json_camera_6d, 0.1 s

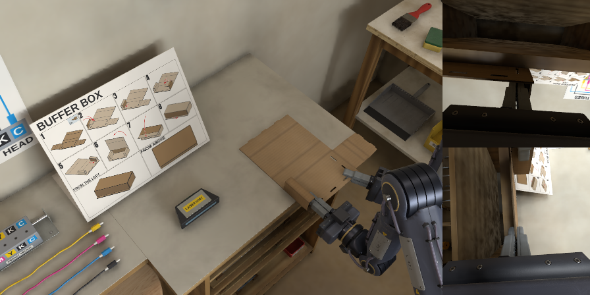R 359 76 1320, -91 -33 23, 1 -60 -80, 3. L 239 136 1242, -66 -61 44, -75 52 -41, 2. Base. Camera 1096, 2 -60 -80
{"right": {"position": [0.359, 0.076, 1.320], "rotation": [-0.406, 0.731, -0.549, 0.014, -0.595, -0.803], "gripper": 0.003}, "left": {"position": [0.239, 0.136, 1.242], "rotation": [-0.023, 0.597, 0.802, -0.751, 0.519, -0.408], "gripper": 0.002}, "base": [0.000, 0.000, 0.000]}

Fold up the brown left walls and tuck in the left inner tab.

{"right": {"position": [0.359, 0.076, 1.320], "rotation": [-0.407, 0.735, -0.542, 0.011, -0.589, -0.808], "gripper": 0.020}, "left": {"position": [0.239, 0.137, 1.243], "rotation": [-0.011, 0.605, 0.796, -0.751, 0.520, -0.406], "gripper": 0.000}, "base": [0.000, 0.000, 0.000]}
